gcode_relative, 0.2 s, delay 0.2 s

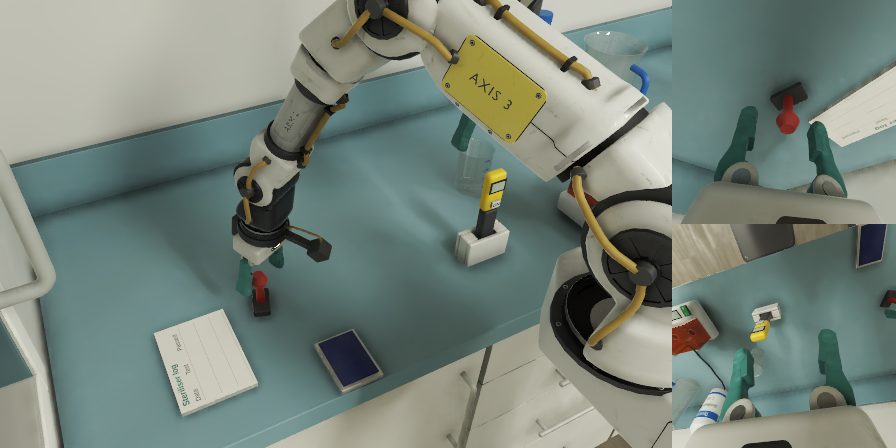R 398 63 273, 0 0 -100, 0 100 0, 72. L 490 366 69, 16 7 -99, -45 89 -1, 56. Camera -114 544 686, 68 -34 -65, -45 -89 0

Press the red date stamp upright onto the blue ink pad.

T2 G91 G1 X-0.2 Y0.0 Z-0.5
